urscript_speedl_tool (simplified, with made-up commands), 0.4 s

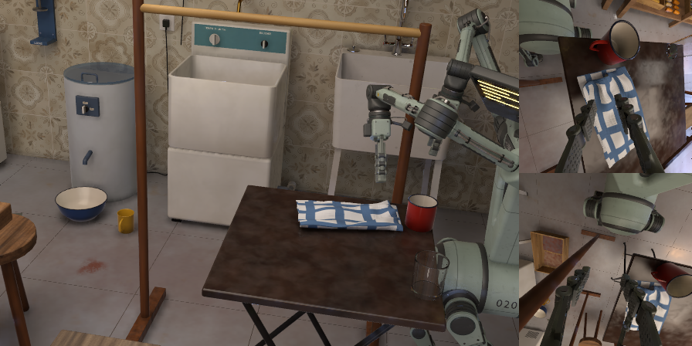R 569 722 1823, -14 99 5, -17 2 -99, 60. L 397 781 1711, 6 88 -47, -8 -47 -88, 36. Camera 1664, 2 42 91, 100 -6 0

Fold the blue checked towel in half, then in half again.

right: speedl(in_tool([0.000, 0.000, 0.000, 0.00, 0.00, 0.00]), a=5)
right: rq_move(123)
left: speedl(in_tool([0.041, -0.090, 0.065, -0.15, 0.08, 0.01]), a=5)
left: rq_move(175)
